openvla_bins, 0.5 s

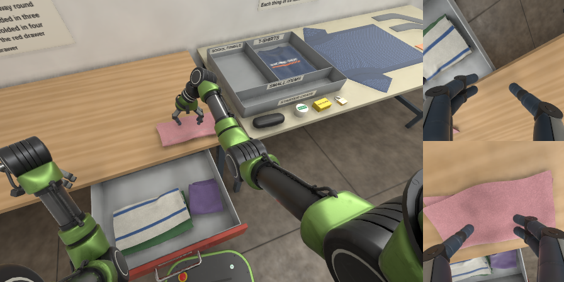R -101 -88 906, -1 56 83, 99 -13 10, 67, tips 0 -43 145, 12 42 147, -12 42 146. L -498 126 661, -4 48 87, -97 -24 9, 53, tips 0 36 145, 12 -34 146, -12 -34 147. Base. Head -10 55. Camera 1552, 0 -57 -82

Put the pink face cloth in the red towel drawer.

123 131 134 125 118 112 137 128 128 128 128 128 128 128 128 128 89 153 110 126 115 102 108 128 128 128 128 128 128 128 128 128 128 128 128 128 128
